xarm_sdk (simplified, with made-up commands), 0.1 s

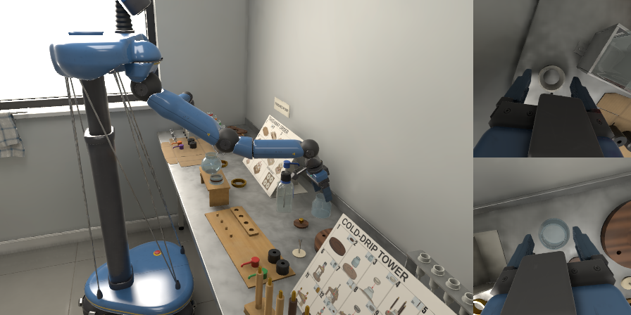R 735 -461 101, 38 0 -93, -1 -100 0, 80. L 451 722 35, 25 6 -97, 25 -97 1, 80. Base. Camera -15 -1594 824, 29 87 -40, 95 -31 1
right.set_servo_cartesian([735.3, -460.6, 101.3, -179.9, -22.0, -0.4])
right.set_gripper_position(723)
left.set_servo_cartesian([451.2, 721.7, 35.3, 179.5, -14.9, 14.8])
left.set_gripper_position(723)
base.move(0.0, 0.0, 0.0)

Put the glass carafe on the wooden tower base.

right.set_servo_cartesian([735.4, -460.0, 90.1, -179.9, -22.1, -0.4])
left.set_servo_cartesian([451.2, 721.2, 23.8, 179.6, -15.0, 14.9])
base.move(0.0, -0.1, 0.0)
